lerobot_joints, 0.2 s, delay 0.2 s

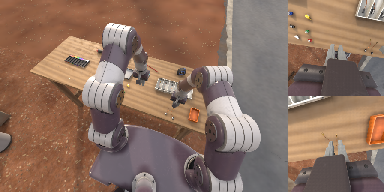R joints -20 39 37 81 0 24 21, 438 -50 74, 0 0 -100, 0 -100 0, 15. L joints 4 25 28 95 1 31 -4, 454 213 179, 1 -1 -100, 1 -100 1, 12. Torso joints 780. Camera 5 25 839, 47 18 -86, 36 -93 0
{"right_j1.pos": -20.3, "right_j2.pos": 38.7, "right_j3.pos": 37.1, "right_j4.pos": 80.6, "right_j5.pos": -0.3, "right_j6.pos": 23.7, "right_j7.pos": 20.8, "right_grip.pos": 16, "left_j1.pos": 3.6, "left_j2.pos": 25.4, "left_j3.pos": 27.8, "left_j4.pos": 94.5, "left_j5.pos": 0.7, "left_j6.pos": 31.4, "left_j7.pos": -3.8, "left_grip.pos": 12, "t1.pos": 779.6}

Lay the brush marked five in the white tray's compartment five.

{"right_j1.pos": -20.2, "right_j2.pos": 38.7, "right_j3.pos": 37.2, "right_j4.pos": 80.6, "right_j5.pos": -0.1, "right_j6.pos": 23.6, "right_j7.pos": 20.6, "right_grip.pos": 16, "left_j1.pos": 4.6, "left_j2.pos": 24.7, "left_j3.pos": 27.7, "left_j4.pos": 95.2, "left_j5.pos": -0.4, "left_j6.pos": 32.7, "left_j7.pos": -3.9, "left_grip.pos": 12, "t1.pos": 779.6}
